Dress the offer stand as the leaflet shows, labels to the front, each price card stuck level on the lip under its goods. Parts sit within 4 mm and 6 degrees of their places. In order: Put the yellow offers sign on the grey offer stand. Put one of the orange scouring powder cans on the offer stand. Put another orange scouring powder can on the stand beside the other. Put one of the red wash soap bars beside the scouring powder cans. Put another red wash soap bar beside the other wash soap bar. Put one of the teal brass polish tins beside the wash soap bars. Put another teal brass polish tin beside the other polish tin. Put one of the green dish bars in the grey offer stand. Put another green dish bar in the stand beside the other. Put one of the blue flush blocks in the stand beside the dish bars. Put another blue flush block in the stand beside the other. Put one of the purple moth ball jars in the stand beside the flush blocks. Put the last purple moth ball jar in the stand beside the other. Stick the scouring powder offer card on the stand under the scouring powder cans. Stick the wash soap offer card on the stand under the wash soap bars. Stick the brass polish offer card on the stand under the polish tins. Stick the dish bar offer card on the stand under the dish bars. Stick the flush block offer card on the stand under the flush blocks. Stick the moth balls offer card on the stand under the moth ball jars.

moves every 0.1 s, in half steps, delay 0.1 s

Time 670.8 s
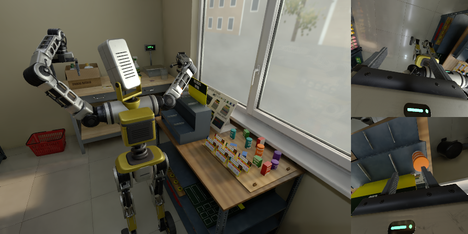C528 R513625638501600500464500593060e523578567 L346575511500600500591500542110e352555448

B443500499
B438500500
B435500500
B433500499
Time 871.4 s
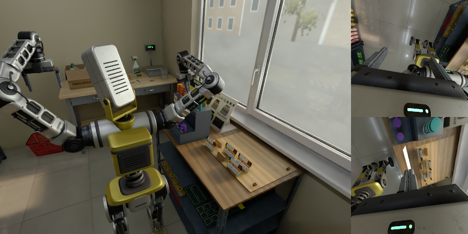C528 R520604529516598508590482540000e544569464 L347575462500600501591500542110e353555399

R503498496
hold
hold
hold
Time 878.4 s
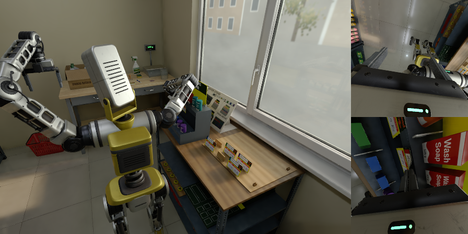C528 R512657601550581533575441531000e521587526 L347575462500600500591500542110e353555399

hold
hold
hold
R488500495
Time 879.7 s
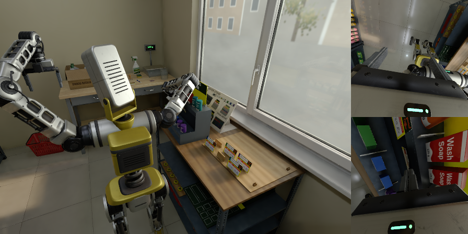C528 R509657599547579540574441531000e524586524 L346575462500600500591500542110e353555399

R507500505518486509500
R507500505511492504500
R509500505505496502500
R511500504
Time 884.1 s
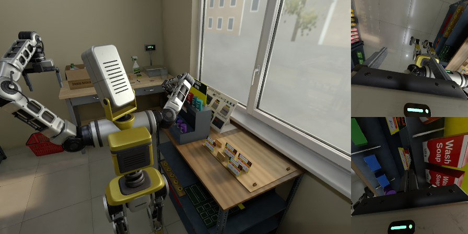C528 R512657600554581523574441531000e515587529 L347575462500600500591500542110e353555399

hold
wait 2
R503500501
R500500500
R497500499
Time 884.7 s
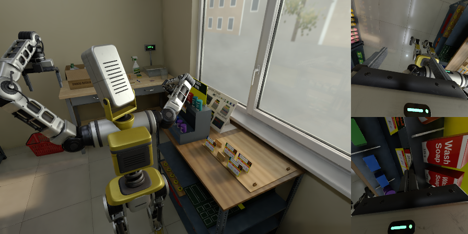C528 R513657601554581523575442531000e516588529 L346575462500600500591500542110e353555399

R495500498
hold
hold
R496500497498500501510
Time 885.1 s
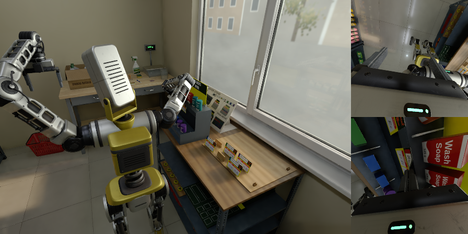C528 R512657601554581523574441531000e516587529 L347575462500600500591500542110e353555400

R496500497498500501509
hold
hold
R497496499
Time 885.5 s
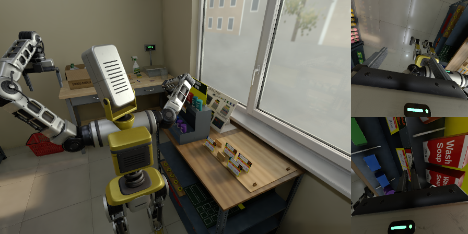C528 R512657600554581523574441531008e516588529 L347575462500600500591500542110e353555399

R492490497
R488484495
R491488495
hold
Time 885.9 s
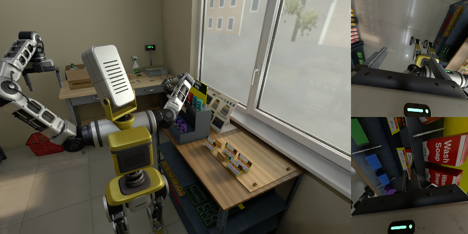C528 R511655600554581523575441531008e515587529 L347575462500600500591500542110e353555399

hold
hold
R492488497
R483478493500500500519
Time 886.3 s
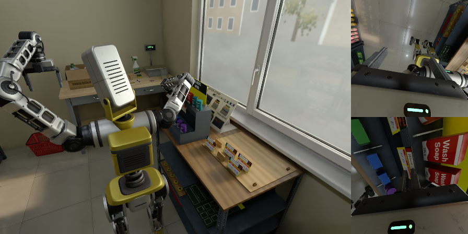C528 R510655600554581523575441531008e515586529 L347575462500600500591500542110e353555399

R463468485503500501500
R446468476
R431478469e481488503
R428494467e482502509
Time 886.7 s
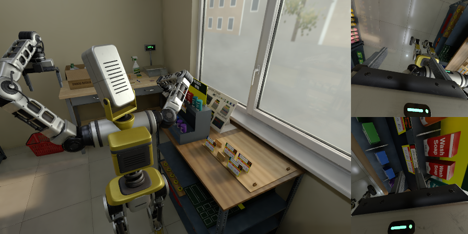C528 R501648595554581524575441531027e513582527 L347575462500600500591500542110e353555399

R445502474e482502509
R464502482
R480500492
hold
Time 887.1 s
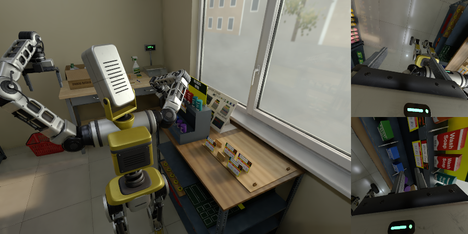C528 R490648590554581524575441531027e509582529 L347575462500600500591500542110e353555399

hold
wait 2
B499500499
B492500493
B479500483
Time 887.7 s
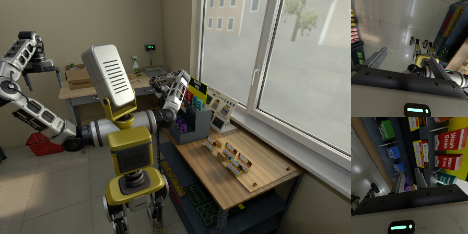C528 R490648590554581523575441531027e509582529 L347575462500600500591500542110e353555399

B464501471
R505496493 L505498493 B452502460
B444502454
R504500498 B441502452
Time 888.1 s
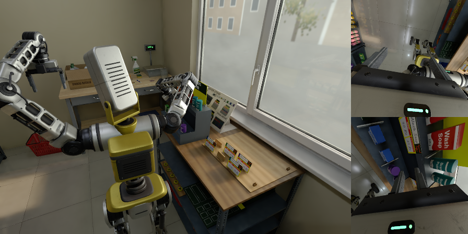C528 R508648573556581519577441525027e522582510 L355575457500600500594500535110e356555394

R502500499 L500500500 B444503454
B450503458
B461501467
B474500478
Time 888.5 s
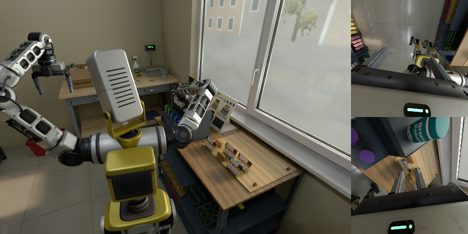C528 R536648539558581511580441514027e541582475 L368575446500600500598500521110e360555384

R498502505 B488500491
R495502507 B492500504
B482500517
L498498496 B466499528
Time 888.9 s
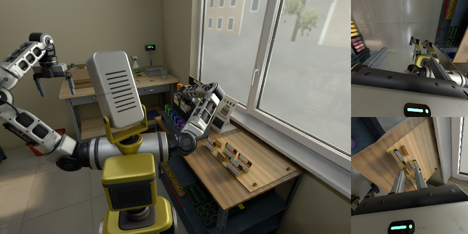C528 R542648529558581509580441511027e545582464 L371575442500600500598500518110e362555379

L502496486 B453499538
R501496493 L501498488 B445498544
R498500501 L499502498 B442498547
B443497546
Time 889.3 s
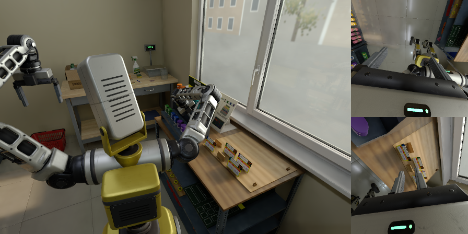C528 R531648520557581515579441519027e540582456 L370575414500600500596500528110e367555351

B449498542
B459499534
B473499523
R500504504 L497502508 B488499510
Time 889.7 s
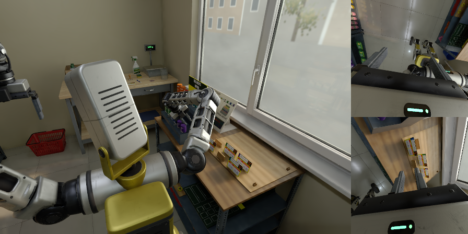C528 R519647506554581522575441529027e536582444 L373575380500600501592500540110e378555318

R502504504 L500500509
R502504504
hold
hold
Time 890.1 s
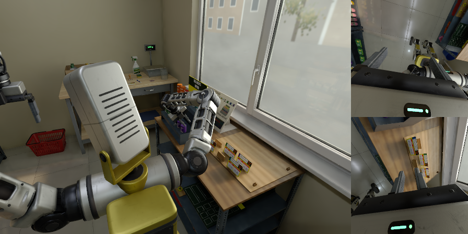C528 R518648505554581523575441531027e536582443 L374575377500600500591500542110e380555314

hold
hold
R515510495498500505500
R535520485495500512500
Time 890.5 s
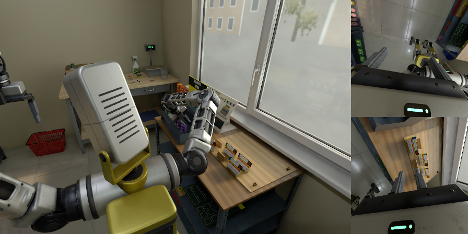C528 R518648505554581523575441530027e536582443 L374575377500600500591500542110e380555314

R565532474491498518500
R591544466488498526500
R605554459486498531500
R609558455485498532500
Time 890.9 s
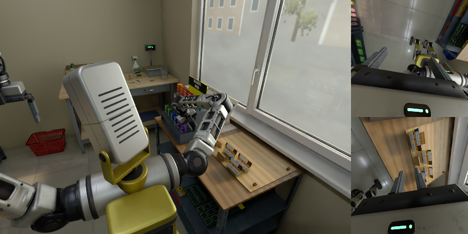C528 R531655499543589518582454534027e553586437 L374575377500600500591500542110e380555314

R611556454485498532500e612604425
R611556454485498532500e593628423
R609558455485498532500e563652429
R608558456485498532500e535648440
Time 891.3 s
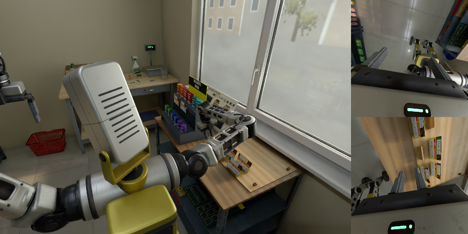C528 R555667490519598509589479540027e577608421 L374575377500600500591500542110e380555314

R609558455483498533500e511618454
R614556450482498531500e502574468
R608552453486498529500e501532484
R601546457486500525500
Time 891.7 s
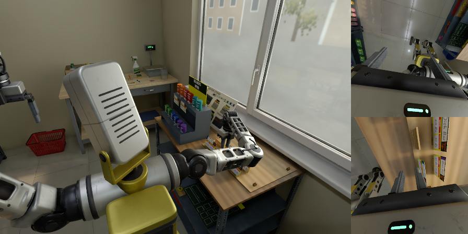C528 R578679480493600497590508543027e582634410 L374575377500600500591500542110e380555314

R576532469489500519500
R549518482493500512500
R525506492
R511500499
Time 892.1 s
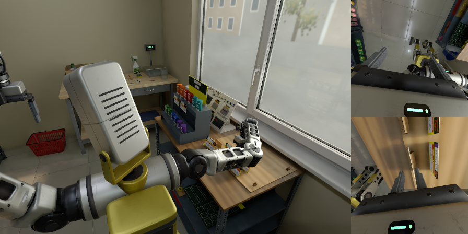C528 R594687473477597489587526542027e581633412 L374575377500600500591500542110e380555314

hold
hold
hold
hold
R499512498
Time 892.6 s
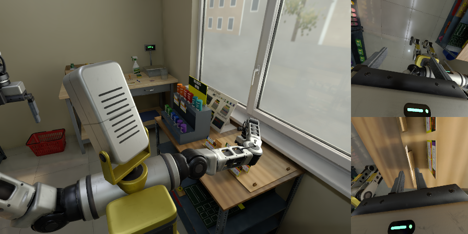C528 R596687473477597489587526542027e581632412 L374575377500600500591500542110e380555314

R496526497
R493538495
R491542495
R491540495
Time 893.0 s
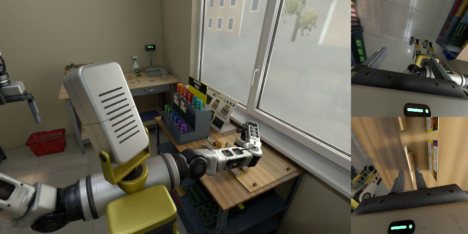C528 R595692472477597489587526542027e581634412 L374575377500600500591500542110e380555314

R492530497
R495516498
hold
hold
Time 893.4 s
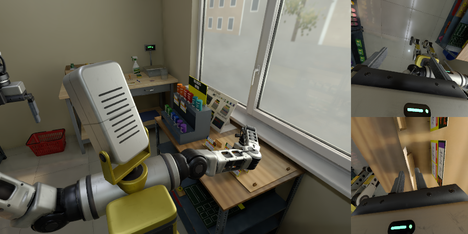C528 R593699472477597488587526542027e581637411 L374575377500600500591500542110e380555314

R502500499501500502473
hold
R500500500
hold
